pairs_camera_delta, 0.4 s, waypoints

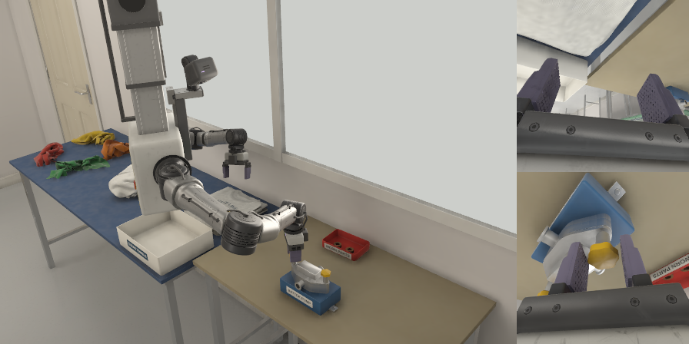R 125 287 1715, 6 89 45, -12 -44 89, 40. L -96 16 2185, 0 99 12, 91 5 -42, 94. Base. Camera 1173, -6 -89 -45

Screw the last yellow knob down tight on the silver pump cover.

R: position x=+0 y=+0 z=+0 rotation rx=-3.3 ry=-50.9 rz=-25.4 | L: position x=+0 y=+0 z=-1
